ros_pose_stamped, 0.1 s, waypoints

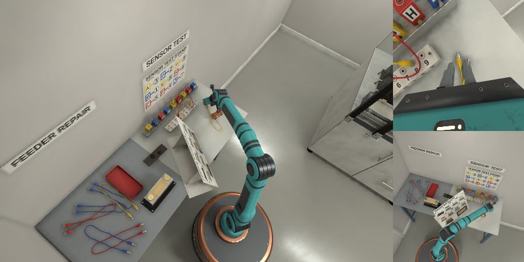R 749 -435 42, 45 -18 -88, -37 -93 0, 21. Camera 302 538 1339, 22 -48 -85, -77 -62 15
pose: {position: {x: 0.7493, y: -0.4351, z: 0.0416}, orientation: {x: 0.951, y: -0.182, z: 0.245, w: 0.045}}
gripper: {position: 0.0205}

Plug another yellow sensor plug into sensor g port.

pose: {position: {x: 0.7641, y: -0.4396, z: 0.0302}, orientation: {x: 0.950, y: -0.184, z: 0.246, w: 0.046}}
